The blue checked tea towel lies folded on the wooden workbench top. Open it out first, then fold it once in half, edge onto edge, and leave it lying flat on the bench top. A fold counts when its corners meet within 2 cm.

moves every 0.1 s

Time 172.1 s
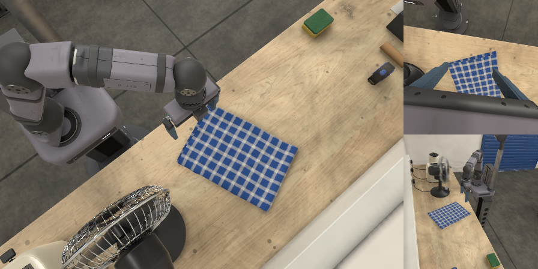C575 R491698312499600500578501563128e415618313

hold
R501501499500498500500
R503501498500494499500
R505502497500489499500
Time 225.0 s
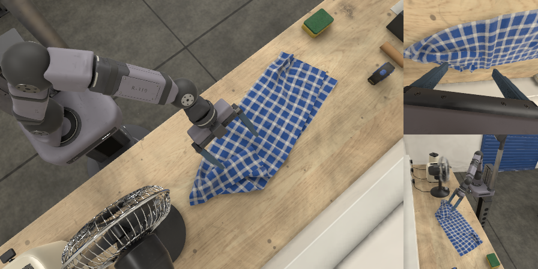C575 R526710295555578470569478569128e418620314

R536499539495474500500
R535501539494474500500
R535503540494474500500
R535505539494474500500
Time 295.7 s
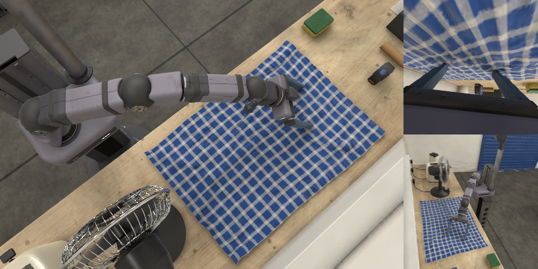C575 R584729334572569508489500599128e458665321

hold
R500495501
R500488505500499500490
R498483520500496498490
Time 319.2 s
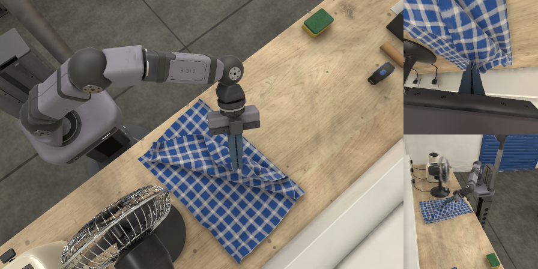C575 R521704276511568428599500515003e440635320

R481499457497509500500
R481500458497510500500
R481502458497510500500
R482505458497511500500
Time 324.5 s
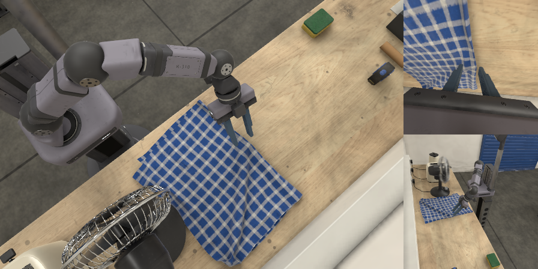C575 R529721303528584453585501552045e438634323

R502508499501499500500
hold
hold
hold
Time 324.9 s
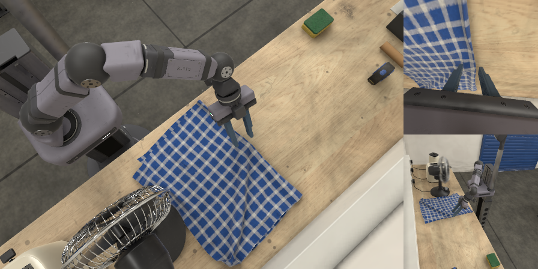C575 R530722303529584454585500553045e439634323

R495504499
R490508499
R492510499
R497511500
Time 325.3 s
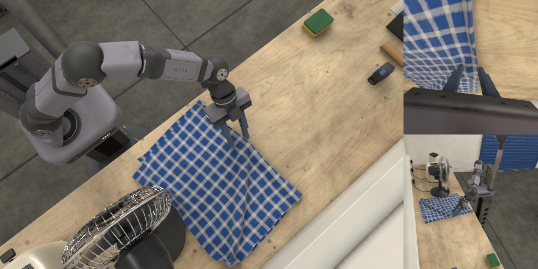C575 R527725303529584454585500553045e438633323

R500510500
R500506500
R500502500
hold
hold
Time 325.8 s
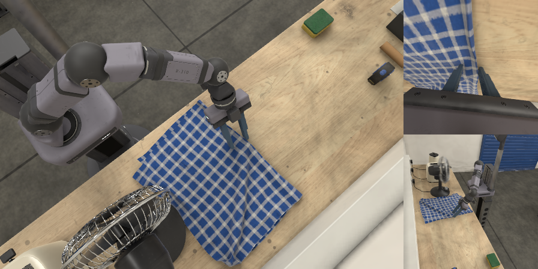C575 R527728303529584454585500553045e439634323

R500500500499501500500
R500501500
hold
hold
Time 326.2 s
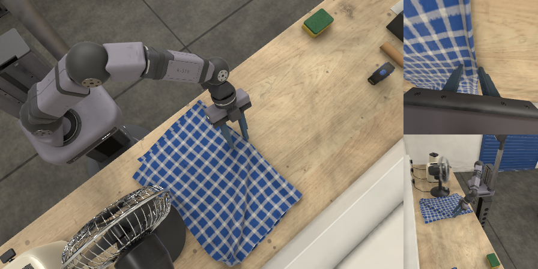C575 R527728303528584453585500552045e439635323

R501500501500500499490
R502501502500500500490
R503501503500500500490
R504501503
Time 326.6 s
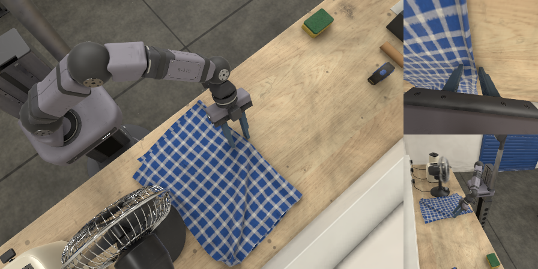C575 R528728304529584453585500552045e440635324

R503501504
R503500504
R504500504500500500490
R504500503500500500478
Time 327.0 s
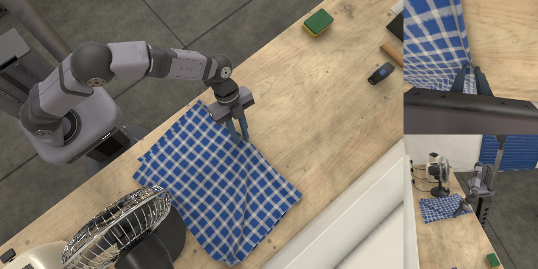C575 R529728305529584453585500552014e441637325

R503501503500500500490
R504501504500500500493
R504501504500500500492
R503501503500500500495
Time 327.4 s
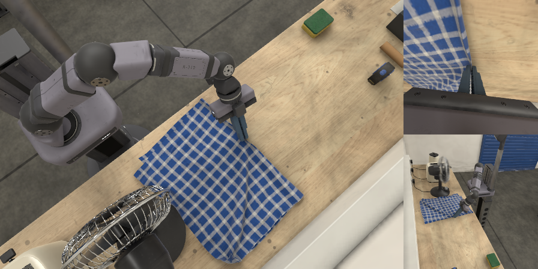C575 R531728307529583453585500552005e442638325

hold
R500501500
hold
hold
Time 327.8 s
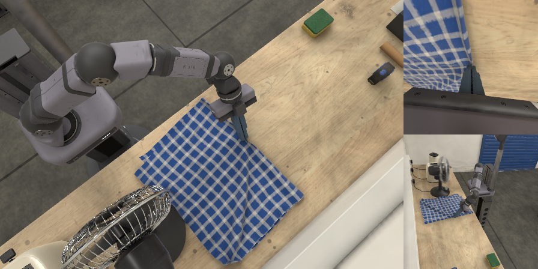C575 R531728307529583453585500552002e442638326

hold
hold
hold
hold
R505498504
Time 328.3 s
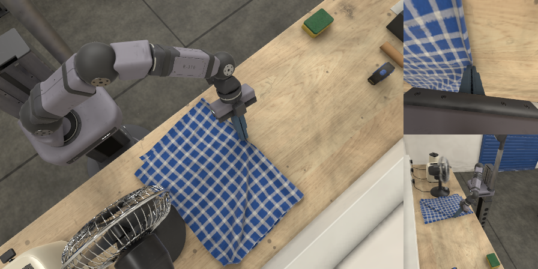C575 R531728307529583453585500552002e442638326

R511496509500499499500
R514497513499498498500
R515498513498498498500
R515499514497499498500
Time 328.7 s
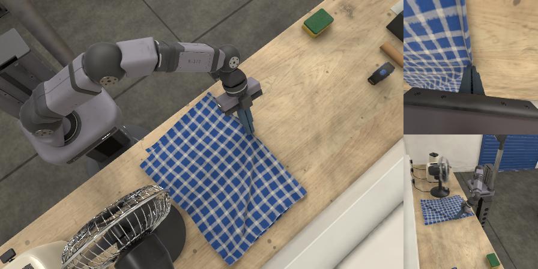C575 R537727312531582452584500554002e445642328

R516499514497499498500
R516500514498498498500
R515500513498498498500
R513501511
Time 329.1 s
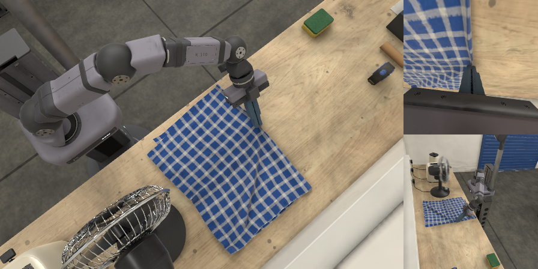C575 R544727318534579450583500556002e449649332

R511502509499499499500
R506502505
R502501502
hold
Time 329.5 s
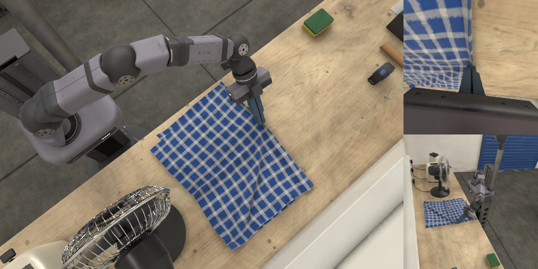C575 R546728320535579449583500556002e450653334

hold
R500500500500500501522
hold
hold
hold
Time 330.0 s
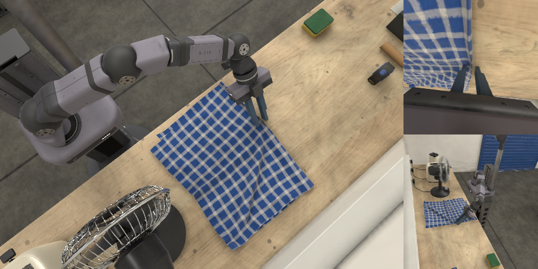C575 R546728320534579449583500556024e451653334

hold
hold
R500498500
R501489499
R503480495499500499526
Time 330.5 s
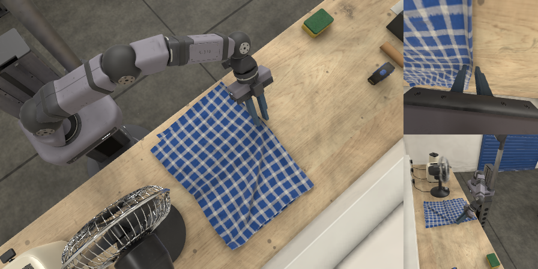C575 R546725319534579449583500556024e450653333

R512478480497497498500
R522481465496493497500
R528486455495492496500
R530491452494491495500
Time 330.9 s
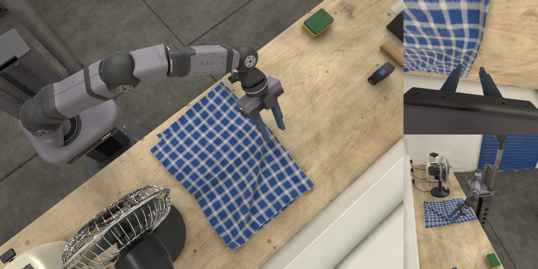C575 R554718306541575448578500562050e451651327

R530497451493490494500
R530501451494490494500
R528506454495491494500
R525509459495492494500
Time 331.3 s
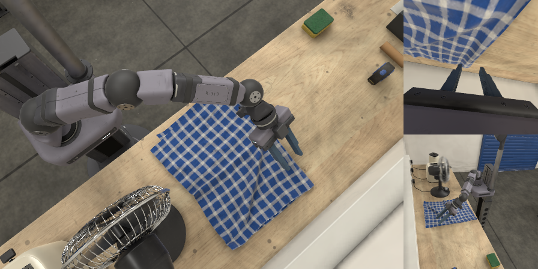C575 R568719283556566449567500574050e454653318

R519511470496493496500
R513512481498496497500
R508513490499498498500
R504514495
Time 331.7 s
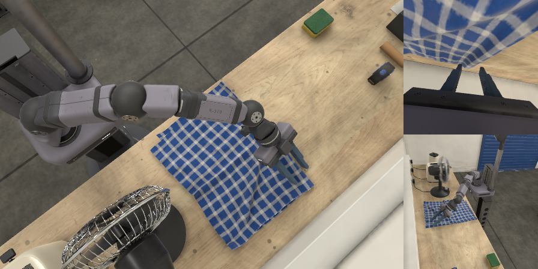C575 R572724276561562450563500577050e456658312

R502508498
hold
hold
hold
R500501501
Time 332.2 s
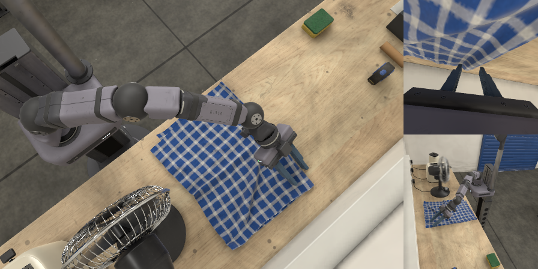C575 R573726275561562451563500578050e456659312

R500503501
R500506500
R501506500
R501504500
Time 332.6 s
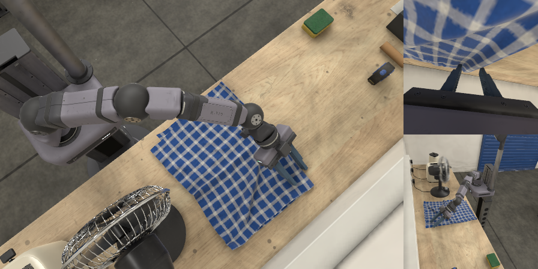C575 R573728275561562451563500578050e457660312

R500502500
hold
R500500500499500500500
hold
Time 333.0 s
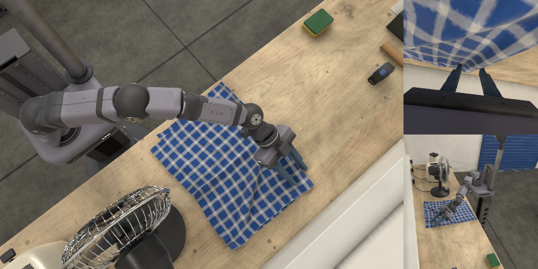C575 R573728275561562450563501578050e457661312

hold
hold
R500501500
hold
R500501500
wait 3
R500501500501500500490
R502501501501500499490
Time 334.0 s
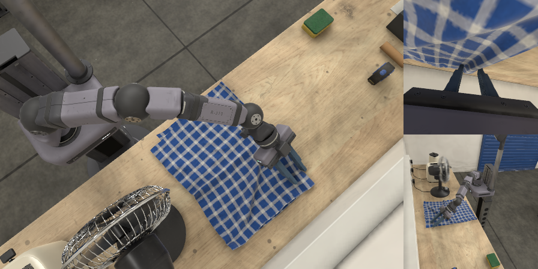C575 R573728275561562450563500577040e457661312

R503501501501500499492
R504501502
R505501502500500500493
R505501503
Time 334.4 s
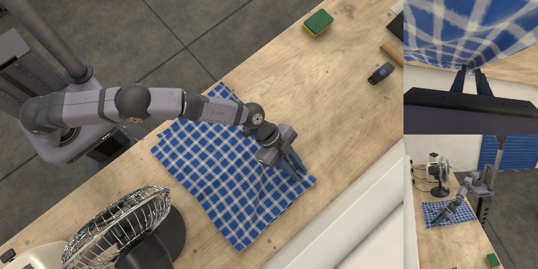C575 R575728276561561450563500577026e458662313

R504501502500500500492
R504501502
R504501502501499500493
R504501502
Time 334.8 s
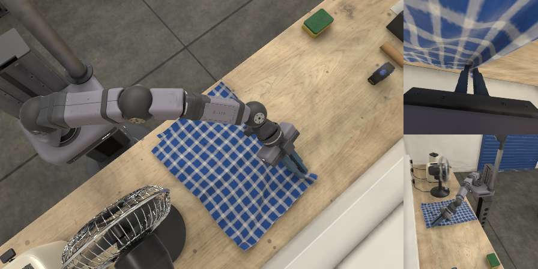C575 R576728277562562451563499578013e459665313

R505501502500500500494
R507501503500500500494
R506501502
hold
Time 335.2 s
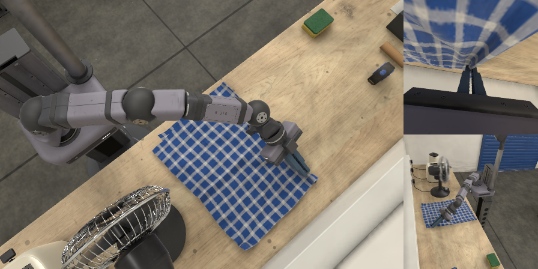C575 R578728278562562451563499578007e460669313

hold
hold
hold
R501500500
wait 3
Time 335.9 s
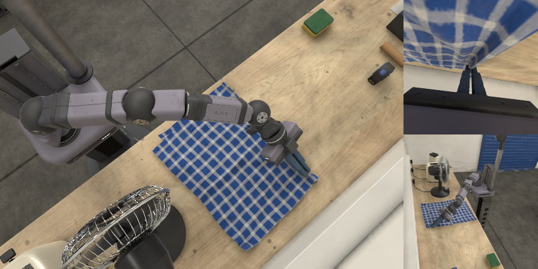C575 R579728278562562451563499578006e460669313

R504499505499499500529
R508498511498497499500
R508497512498494498500
R507496509499491498500
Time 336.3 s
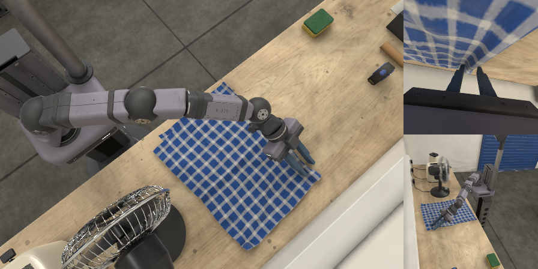C575 R581728281565560452559500581035e460670314

R506496509499490499500
R507499510499491499500
R509500512499492499500
R509499511500493499500
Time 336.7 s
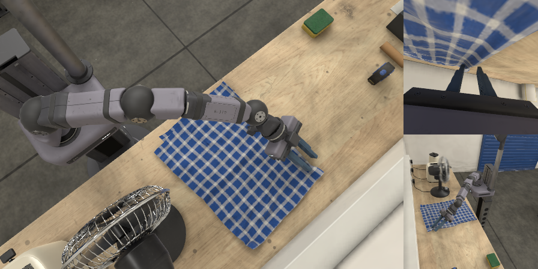C575 R584727285571558460549501587035e459667314

R507492509500495499500
R505486505500497499500
R503489503500498500500
hold
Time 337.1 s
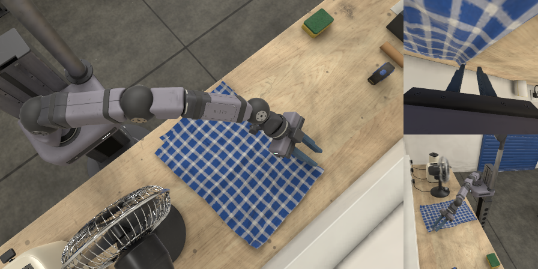C575 R586723288574558465543500590035e459667314

hold
hold
R499491500
R496482503501501500515
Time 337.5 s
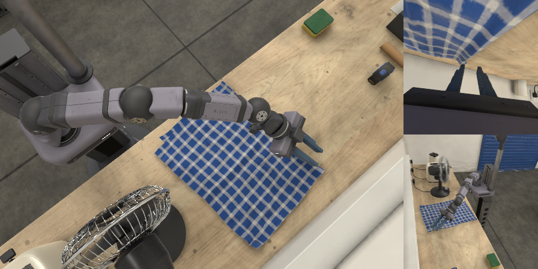C575 R586721288574558465543500590035e459666314

R484483513502503503500
R471491524503505506500
R463495531504507508500
R459498533505508509500
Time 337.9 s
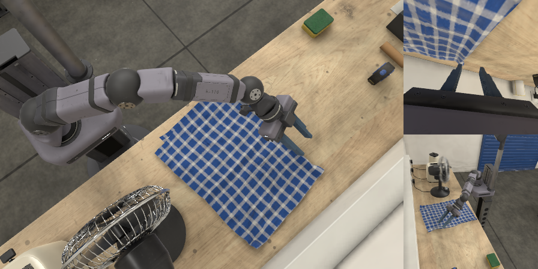C575 R576716297567564463549500587050e454654318

R458499534506508509500
R457499535506508509500
R457499535506509510500
R457500535507509510500
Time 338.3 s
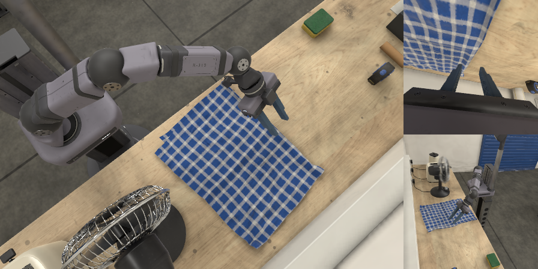C575 R556715314552576461560499580050e447644325

R458502535507508509500
R457503535507508509500
R457504536507508509500
R457505536507508508500
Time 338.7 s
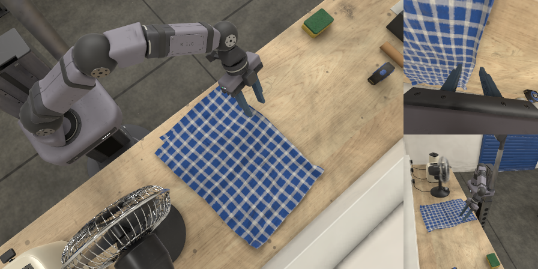C575 R540716327540584464568499573050e441638331

R457506535508508508500
R459506534508508508500
R465507529506507507500
R473507523505505505500
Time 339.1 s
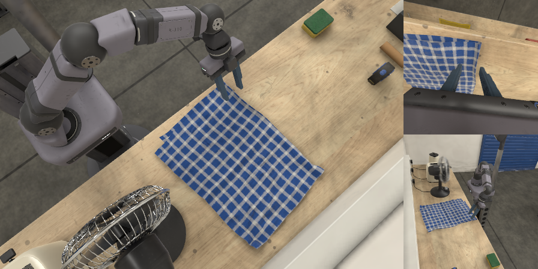C575 R521719343526592469577500564050e435634335

R485509512503503503500
R495510504
R500509500
hold
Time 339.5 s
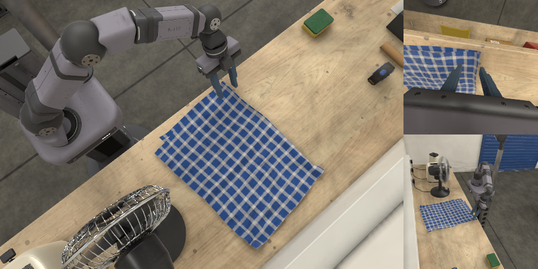C575 R519722345524593471578500563050e435634336

R500500499501500500500
hold
hold
R500505501500502500505
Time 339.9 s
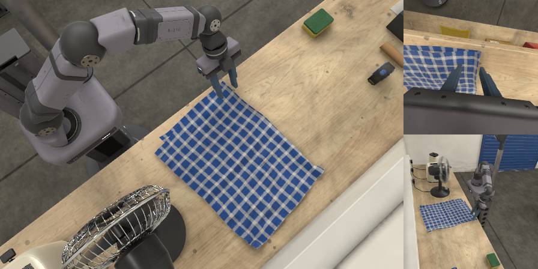C575 R519722345524593471578499562051e435634335

R499510502499504500500
R498511502499505500500
R499509501500504500500
R499505500
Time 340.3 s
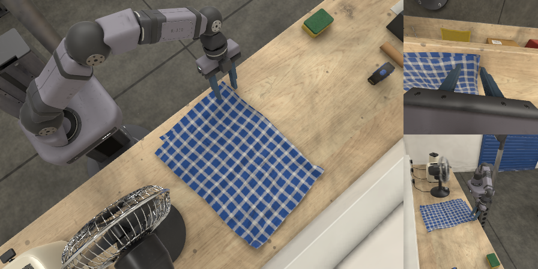C575 R518726346522593469582500557055e437636337

hold
hold
hold
R500502500
R500504500
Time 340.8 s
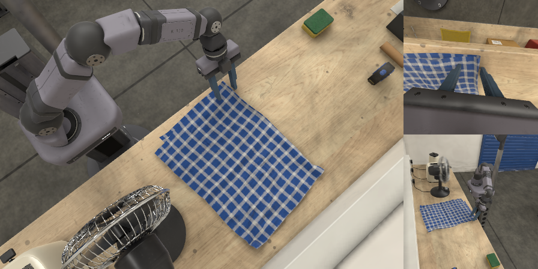C575 R518727346522593469582500557055e437637337

R500505500500501501500
R501504500
R501503500500500500500
R500501500
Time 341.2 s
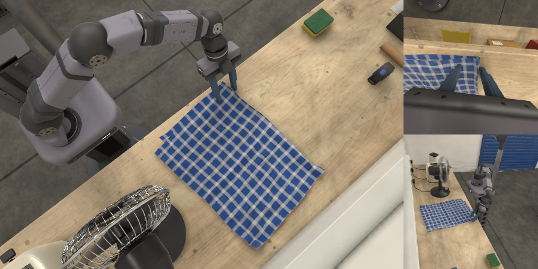C575 R518729346521593469582500557055e438638337

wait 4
R500501500
hold
hold
hold
R500501501500500500493
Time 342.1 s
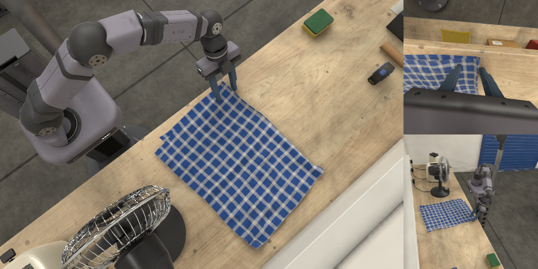C575 R518729346521593469582500557055e438638337

R501501502
R502501503500500500492
R503501504
R503500504500500500490
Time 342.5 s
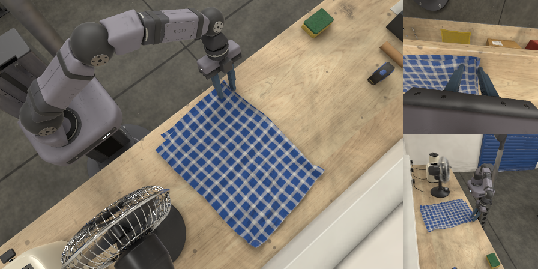C575 R519729347521593469582501557041e438639338

R502500504500500500490
R502501504500500499494
R503501504
R503500504500500500492
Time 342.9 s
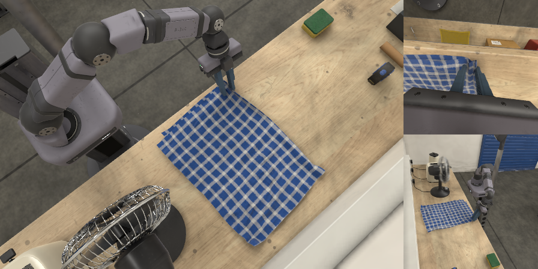C575 R520729348521593469582500557018e439640339

R502500504
R502501503501500500493
R502501503
R503501504500500500495
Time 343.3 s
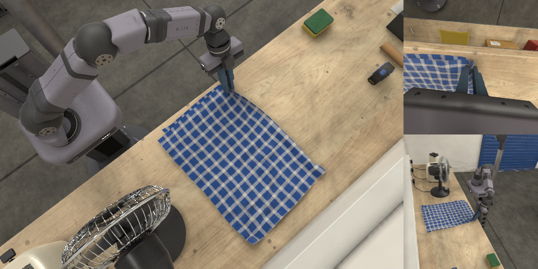C575 R520729349521593469582500557011e440641339

R504501506500499500495
R504500505
R502500502500500500500
hold
